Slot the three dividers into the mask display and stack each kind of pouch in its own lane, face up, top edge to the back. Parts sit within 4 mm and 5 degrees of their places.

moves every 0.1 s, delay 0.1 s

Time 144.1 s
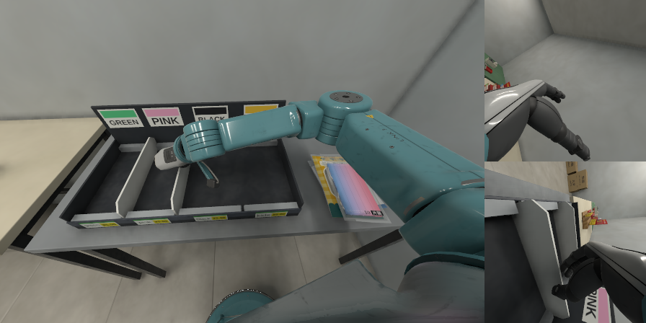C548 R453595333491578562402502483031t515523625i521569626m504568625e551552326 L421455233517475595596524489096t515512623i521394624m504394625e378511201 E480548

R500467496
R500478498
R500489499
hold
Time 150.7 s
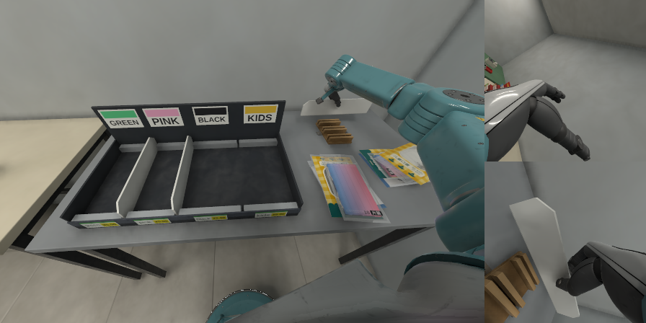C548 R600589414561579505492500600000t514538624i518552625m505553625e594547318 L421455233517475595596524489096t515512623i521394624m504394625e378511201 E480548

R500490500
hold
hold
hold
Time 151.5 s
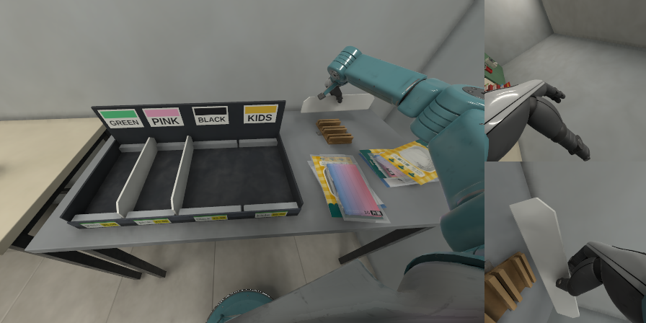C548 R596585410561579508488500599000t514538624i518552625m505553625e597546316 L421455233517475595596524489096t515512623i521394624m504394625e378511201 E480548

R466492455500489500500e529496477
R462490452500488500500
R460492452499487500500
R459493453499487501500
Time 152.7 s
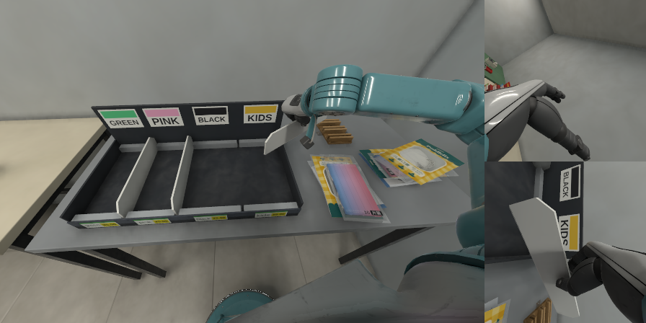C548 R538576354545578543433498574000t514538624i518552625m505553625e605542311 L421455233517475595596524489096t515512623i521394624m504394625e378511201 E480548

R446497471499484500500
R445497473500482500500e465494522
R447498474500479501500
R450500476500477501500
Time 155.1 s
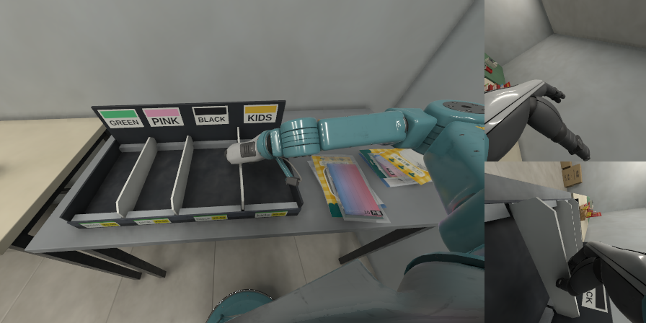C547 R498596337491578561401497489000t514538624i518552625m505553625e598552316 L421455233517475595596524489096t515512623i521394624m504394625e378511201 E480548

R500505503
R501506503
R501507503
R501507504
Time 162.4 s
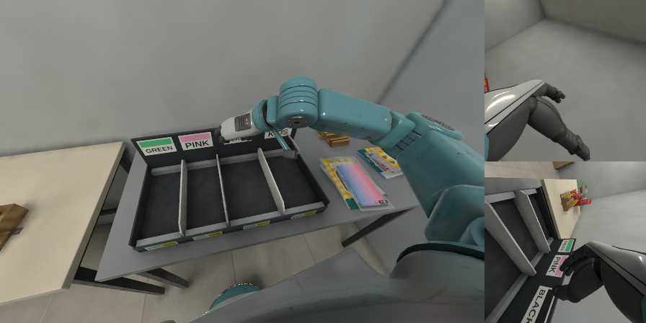C548 R495581344491578562401497490031t515524624i521570625m505570625e592561319 L418456241518475595596524489096t515512623i521394624m504394625e376513209 E480548

R501500500t500497500i500504500m500504500
R507502500499500500500t500491500i500509500m500509500
R516504500497500500500t500486500i500514500m500514500
R531508500495500500500t500483500i500516500m500516500
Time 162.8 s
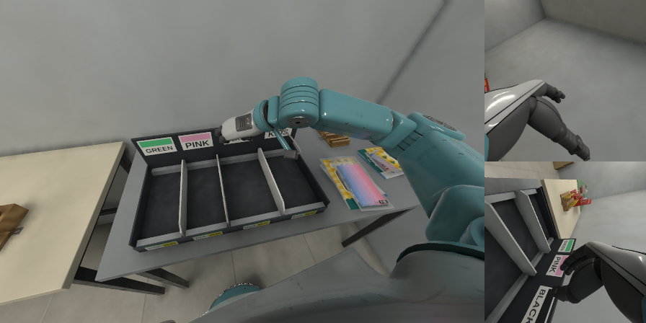C548 R496582344491579561401497490038t515521624i521574625m505574625e593561318 L418456241518475595596524489096t515512623i521394624m504394625e376513209 E480548

R544512501493500500500t500482500i500517500m500517500
R553514501491499499500t500483500i500517500m500518500
R556515501490499499500i500513499m500513500
R557515501490500500500t500492500i500507500
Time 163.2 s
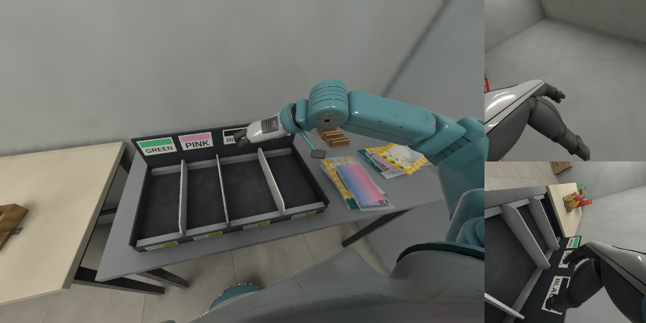C548 R516588344491585551401497489087t515497624i521598626m504598625e614554302 L418456241518475595596524488096t515512623i521394624m504394625e376513209 E480548

R558515501490500499500
R558515501490500499500
R558516501490500499500
R558516501490499499500
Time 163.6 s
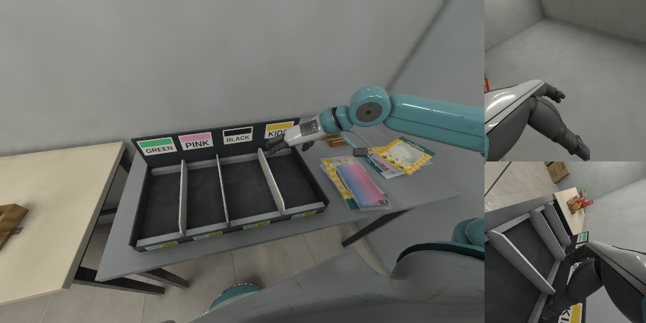C548 R538593344492591540401496490096t515491624i521603625m504602625e624546289 L418456241518475595596524488096t515512623i521394624m504394625e376513209 E480548

R557516501491499499500
R557516501491499499500
R557516501490499499500
R557516501490500499500
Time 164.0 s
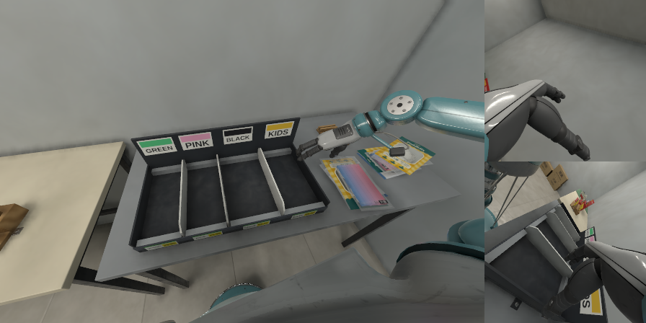C548 R564601344493596527401495489096t515491624i521602625m504602625e629539279 L418456241518475595596524488096t515512623i521394624m504394625e376513209 E480548

R558516501490500499500
R558516501490499499500
R556516501491499499500
R553515501491500498500
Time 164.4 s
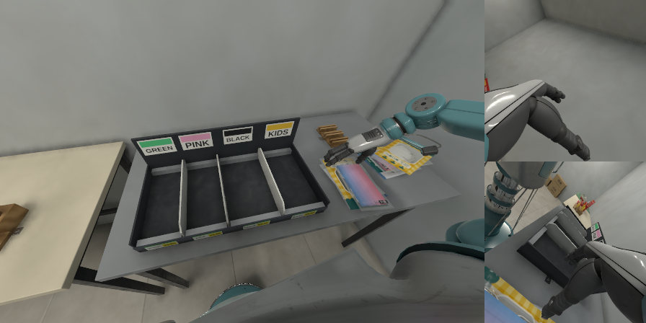C548 R589608344493599512401494489096t515491624i521602625m504602625e629539279 L418456241518475595596524488096t515512623i521394624m504394625e376513209 E480548

R548514501492500498500
R535511501494500499500
R522507500496499499500
R510503500
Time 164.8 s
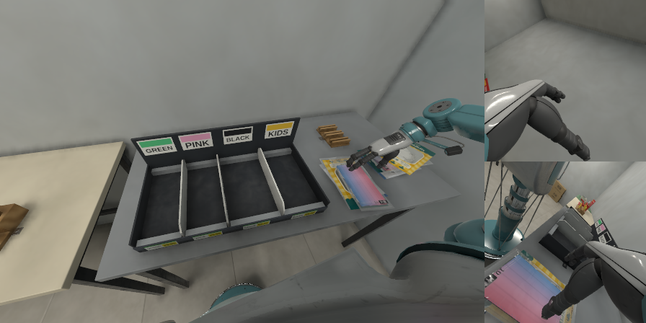C548 R609613344493600501401494490096t515491624i521602625m504602625e627545284 L418456241518476595596524488096t515512623i521394624m504394625e376513209 E480548

R503501500499500499500
hold
hold
hold
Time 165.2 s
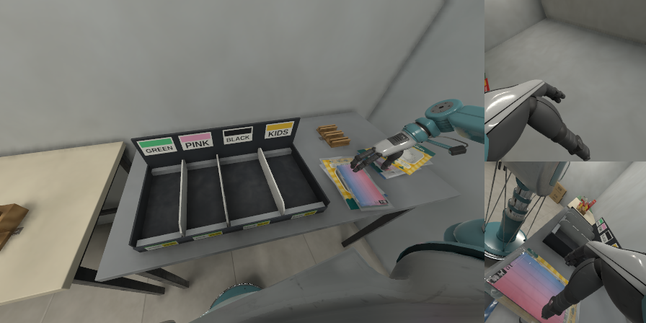C548 R612614344494600499401494490096t515491624i521602625m504602625e626546286 L418456241518475595596524489096t515512623i521394624m504394625e376513209 E480548

R500507501500500499500
R501516501
R501526502
R502531502500501499500
R502528501
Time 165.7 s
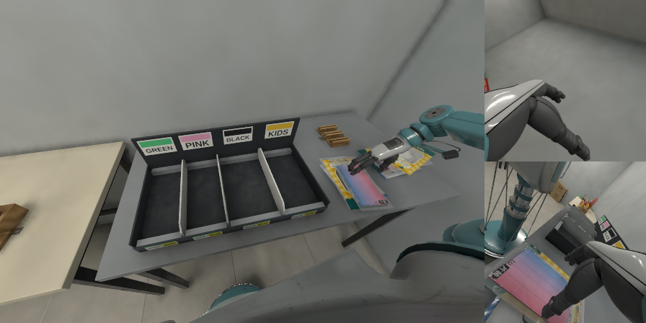C548 R612620345495600499401495490096t515491624i521602625m504602625e625549288 L418456241518475595596524489096t515512623i521394624m504394625e376513209 E480548

R501521501
R500514501
R500510501
R501509500
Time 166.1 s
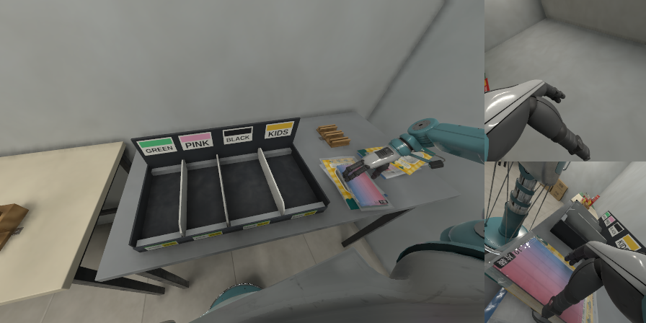C548 R613630345496600499401496490096t515491624i521602625m504602625e623554291 L418456241518475595596524489096t515512623i521394624m504394625e376513209 E480548

R500509500
R500507500
R500505500
R500503500
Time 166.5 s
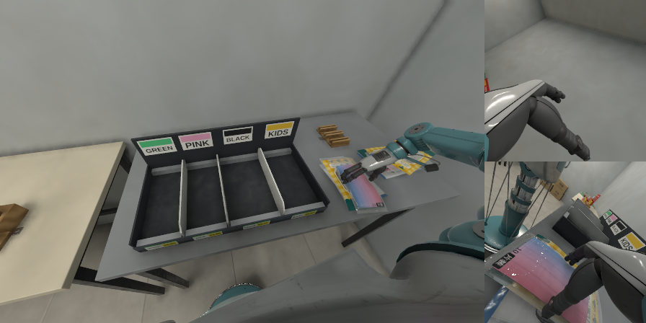C548 R613634345496600499401496490096t515491624i521602625m504602625e622556292 L418456241518475595596524489096t515512623i521394624m504394625e376513209 E480548

hold
hold
Rm499501500
hold
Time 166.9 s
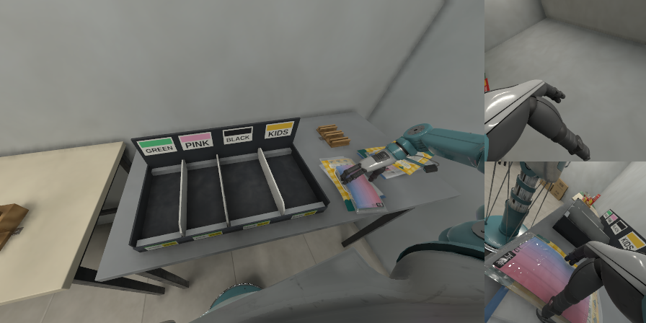C548 R613634345496600499401496490096t515491624i521602625m504603625e622556292 L418456241518475595596524489096t515512623i521394624m504394625e376513209 E480548

hold
Rt500504500i500497500m500497500
Rt500509500i500492500m500491500
Rt500513500i500488500m500487500
Rt500513500i500488500m500487500
Rt500513500i500488500m500488500
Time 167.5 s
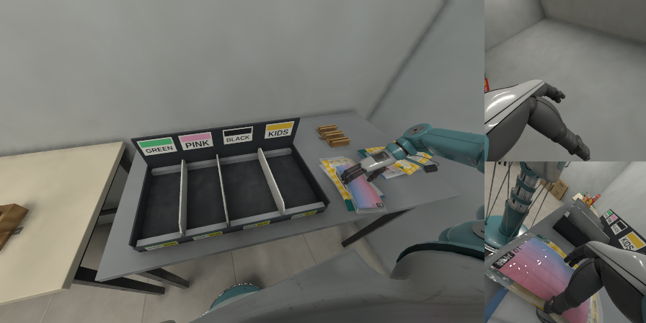C548 R613634345496600499401496490081t515499624i521595625m504595625e622556292 L418456241518475595596524489096t515512623i521394624m504394625e376513209 E480548

Rt500514500i500488500m500488500
Rt500514500i500488500m500488500
Rt500512500i500488500m500488500
Rt500510500i500488500m500488500
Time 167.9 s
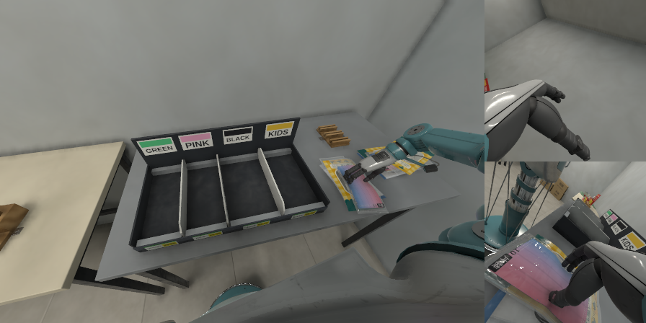C548 R613634345496600499401496490049t515515624i521579625m504579625e622556292 L418456241518475595596524489096t515512623i521394624m504394625e376513209 E480548

Rt500509500i500488500m500488500
Rt500510500i500488500m500487500
Rt500511500m500489500
Rt501513499i500493499m500493499
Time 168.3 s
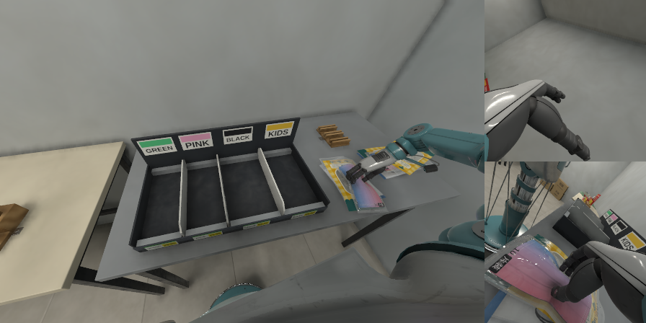C548 R613634345496600499401496490031t515522625i521567626m504568626e622556292 L418456241518475595596524489096t515512623i521394624m504394625e376513209 E480548

Rt501505499m500497499
Rt501510497i500491498m501495498
Rt501516495i499488496m501493497
Rt502518494i499488496m500492497
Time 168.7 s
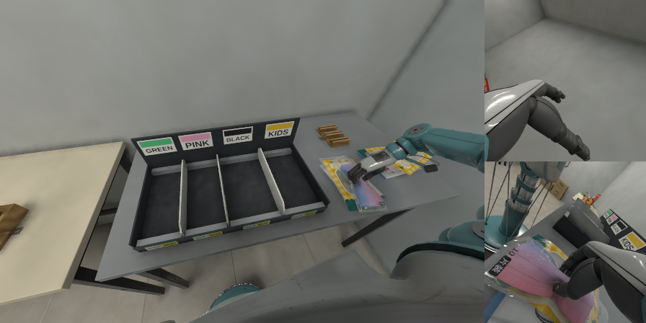C548 R613634345496600499401496490018t515528624i521560625m504562625e622556292 L418456241518475595596524489096t515512623i521394624m504394625e376513209 E480548

Rt501513496
hold
hold
Rt501509497i500494498
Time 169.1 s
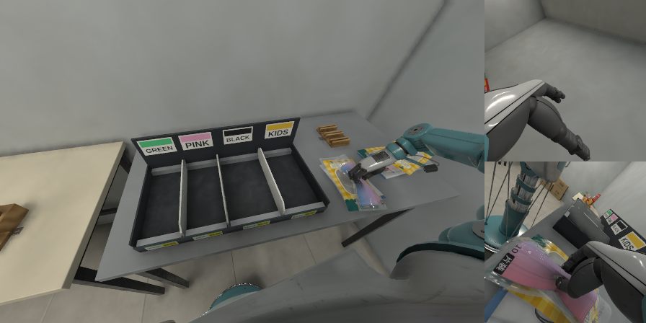C548 R613634345496600499401496490003t515537622i521554623m504556623e622556292 L418456241518475595596524489096t515512623i521394624m504394625e376513209 E480548

Rt501508498i500494499m501497500
Rt501507498i500495499
Rt501506499m500497500
R500500500t501504499
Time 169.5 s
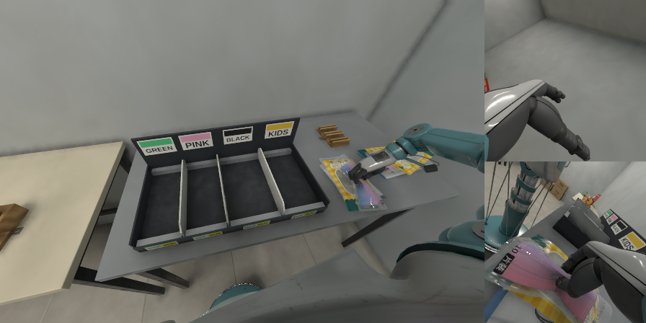C548 R613634345496600499401496490003t515537622i521554624m505556624e622556292 L418456241518475595596524489096t515512623i521394624m504394625e376513209 E480548

R500497500t500502500i500497500m500498500
R500492500t500501500i500498500m500499500
R500483500t500500501i500499500
R500473500501500499500
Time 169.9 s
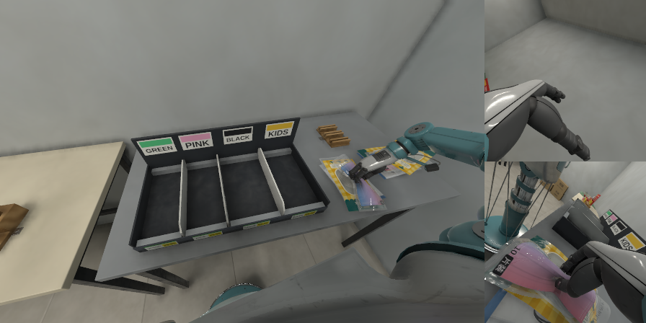C548 R613632345496600499401496491005t515535624i521554625m504556625e623554291 L418456241518475595596524489096t515512623i521394624m504394625e376513209 E480548

R500464500501500498500t500501500
R500462500500500497500
R500469500i500499500
R500479500500500499500t500501500m500499500
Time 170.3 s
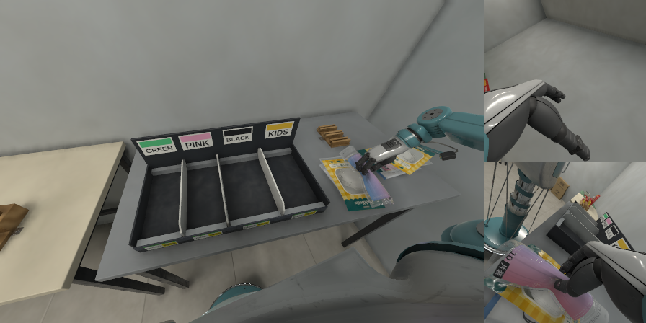C547 R613619345499600500400499490006t515534624i521554625m504555625e625547287 L418456241517475595596524489096t515512623i521394624m504394625e376513209 E480548

R500490500
hold
hold
hold
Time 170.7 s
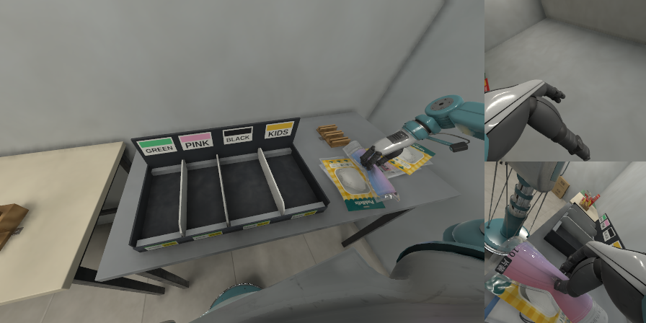C548 R613613345500600500400500490008t515532625i521555626m504555625e626545285 L418456241518475595596524489096t515512623i521394624m504394625e376513209 E480548

hold
hold
hold
hold
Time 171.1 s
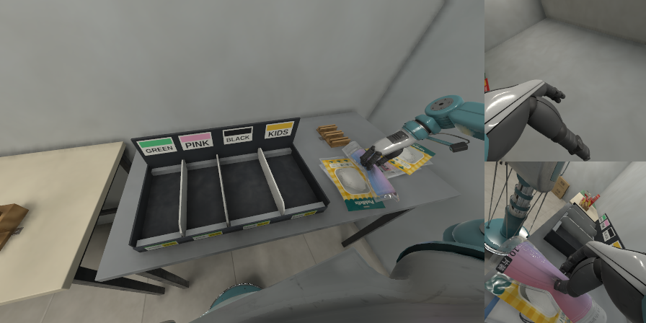C548 R613613345500600500400500490008t515532625i521555626m504555625e626545285 L418456241518475595596524489096t515512623i521394624m504394625e376513209 E480548

hold
hold
hold
hold
